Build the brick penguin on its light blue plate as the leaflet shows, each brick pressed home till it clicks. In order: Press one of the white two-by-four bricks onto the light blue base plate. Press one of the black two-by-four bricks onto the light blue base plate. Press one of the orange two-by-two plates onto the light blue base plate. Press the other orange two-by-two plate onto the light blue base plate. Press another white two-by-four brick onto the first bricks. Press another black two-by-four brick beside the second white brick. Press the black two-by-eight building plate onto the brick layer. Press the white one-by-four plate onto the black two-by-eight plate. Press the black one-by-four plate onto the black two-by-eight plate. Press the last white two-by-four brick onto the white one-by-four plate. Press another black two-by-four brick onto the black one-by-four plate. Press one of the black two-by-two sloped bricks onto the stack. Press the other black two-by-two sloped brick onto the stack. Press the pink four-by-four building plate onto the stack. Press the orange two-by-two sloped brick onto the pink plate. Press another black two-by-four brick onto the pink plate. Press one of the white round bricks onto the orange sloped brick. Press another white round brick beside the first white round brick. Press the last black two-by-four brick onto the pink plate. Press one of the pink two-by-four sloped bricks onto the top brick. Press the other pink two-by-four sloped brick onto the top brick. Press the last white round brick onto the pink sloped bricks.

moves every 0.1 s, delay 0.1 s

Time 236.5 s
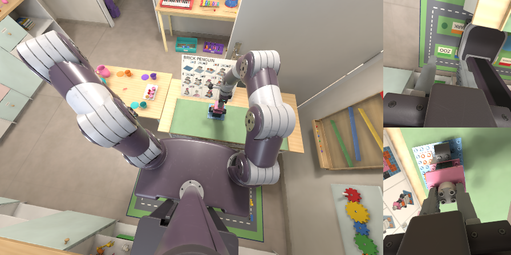C569 R549682363500600500483500402030e550569322 L416671321500600500599500484036e430547306

R501504498
R501503498
R501503498500500500500
hold
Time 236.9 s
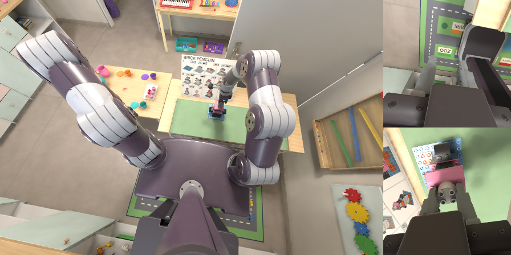C569 R549682362500600500483500402030e550568321 L416670320500600500599500484036e430547305

hold
R501501499
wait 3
R501501499500500500512
hold
hold
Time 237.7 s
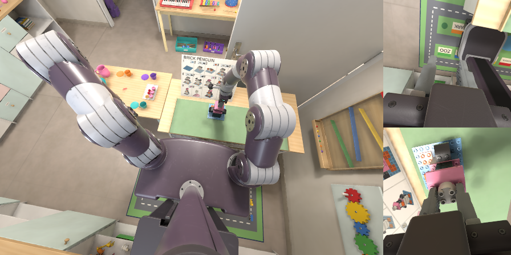C569 R549682362500600500483500402042e550568321 L416670320500600500599500484036e430547305

hold
R500500499
R501493498
R502484497
R514481483
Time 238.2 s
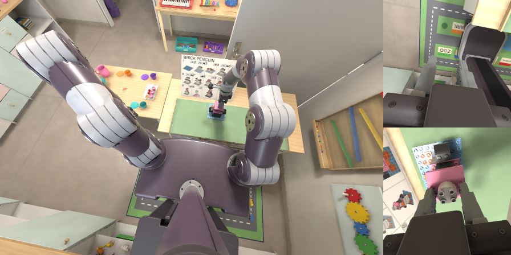C569 R549680361500600500483500402042e550566320 L416671320500600500599500484036e430547304

R529483465500500500538
R539487452
R542490448
R539493450
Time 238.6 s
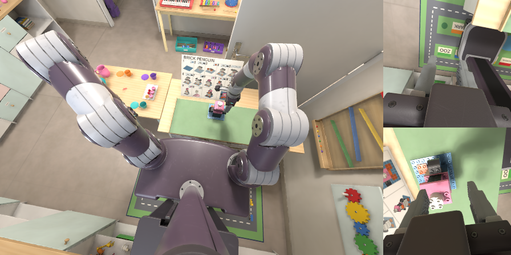C569 R561673347500600501483501402080e558555310 L416671320500600500599500484036e429547305

R534494456
R526496467
R518498477
R509499488
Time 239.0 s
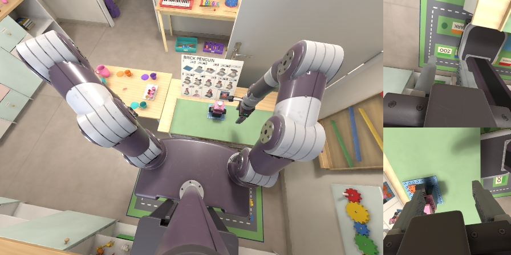C569 R574670331499600501483501402080e565550303 L416670320500600500599500484036e429547305

hold
hold
hold
R501501499
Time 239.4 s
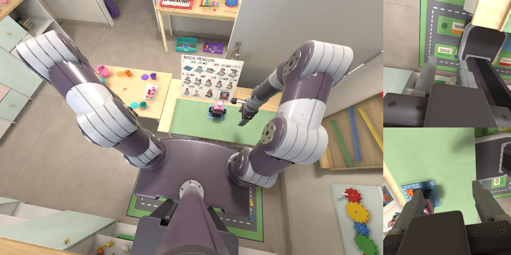C569 R574670330500600500483500402080e566549302 L416671320500600500599500484036e429547305

hold
hold
hold
hold
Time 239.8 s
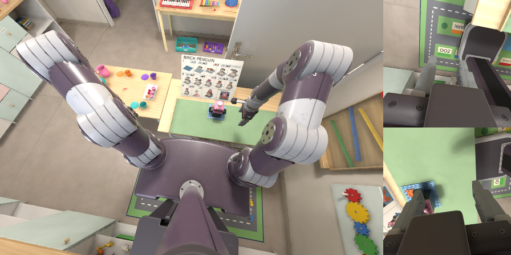C569 R574670330500600500483500402080e566549302 L416670320500600500599500484036e429547305

hold
hold
hold
hold
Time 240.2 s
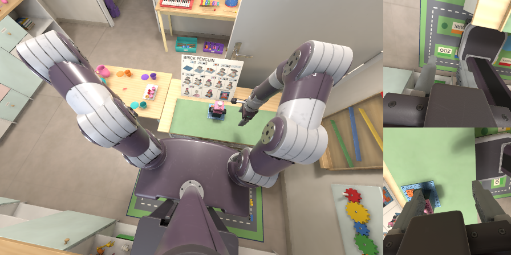C569 R574670330500600500483500402080e566549302 L416671320500600500599500484036e429547305

hold
hold
hold
hold
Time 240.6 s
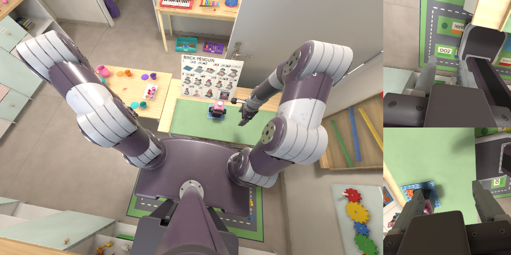C569 R574670330500600500483500402080e566549302 L416671320500600500599500484036e429547305

done
